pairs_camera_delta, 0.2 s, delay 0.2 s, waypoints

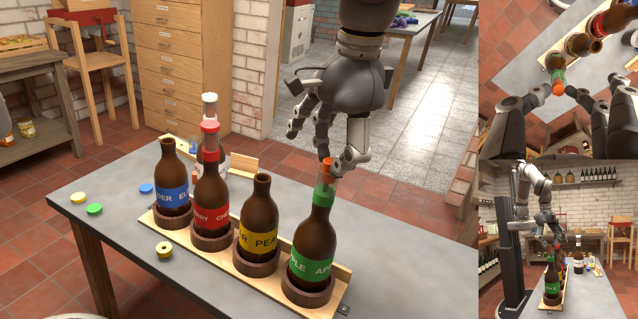R 154 -3 558, -4 82 57, -26 -56 79, 24, tips 0 -24 175, 30 99 175, 0 23 177, -30 95 176. Camera 612, 3 -85 -52

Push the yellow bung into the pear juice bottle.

position x=+1 y=-12 z=-8 grip=+17 thumb thumb_x=+0 thumb_y=-9 thumb_z=+0 index index_x=+0 index_y=+20 index_z=-13 middle middle_x=+0 middle_y=+8 middle_z=+0 ring ring_x=+0 ring_y=+20 ring_z=-11
